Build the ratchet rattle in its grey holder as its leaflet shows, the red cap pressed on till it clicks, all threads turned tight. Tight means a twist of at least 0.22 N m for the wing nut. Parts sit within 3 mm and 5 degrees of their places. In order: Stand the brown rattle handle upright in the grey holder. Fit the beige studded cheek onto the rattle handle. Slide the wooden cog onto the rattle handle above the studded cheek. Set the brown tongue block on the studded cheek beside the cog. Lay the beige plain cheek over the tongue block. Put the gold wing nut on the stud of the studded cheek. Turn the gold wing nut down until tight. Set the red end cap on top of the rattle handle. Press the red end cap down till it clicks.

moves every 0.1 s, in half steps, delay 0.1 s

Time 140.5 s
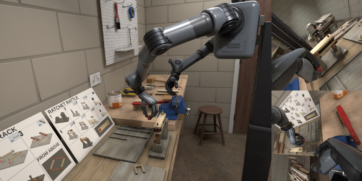C516 R557581531511530405433573515023t517527623i525567625m506567624r486567621e645524609 L514602486499600500417499556013t517468623i525439624m506438624r486457556e521502438

L520440390498558498500t501493498i500504499e515436418
L520454390500558498500t501491498i500505499m500504499
L519472398500554498500
L517488416498546498500m500505498r500500499
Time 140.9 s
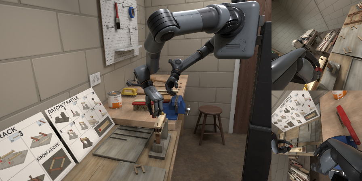C516 R557581531511530405433573515023t517527623i525567625m506567624r486567621e645524609 L518592463499600501447499585013t517468623i525439625m506438625r486457557e526489420

L511500439498534500500m500504498
L505506465498520500500t500494498i500504499m500503498
L501504486t500495499i500503499m500502499
L500502496t500496499i500502499r500501502
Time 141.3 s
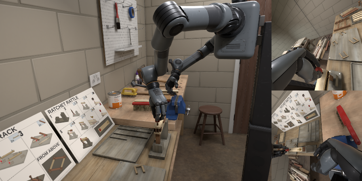C516 R557581531511530405433573515023t517527623i525567625m506567624r486567621e645524609 L520592454500600500462500593013t517468623i525439625m506438624r486457556e529487415

hold
Lr500501503
Lt501495499
Lt501494498i500503499m500503499
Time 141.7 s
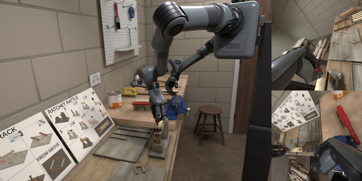C516 R557581531511530405433573515023t517527623i525567625m506567624r486567621e645524609 L520593454500600499462500592014t516468623i525438624m506438624r487458559e529487415

Lt501493498r500500499
hold
Lt501492498i500504499m500504499r500499498
Lt501491497i500505499m500505498r500499498
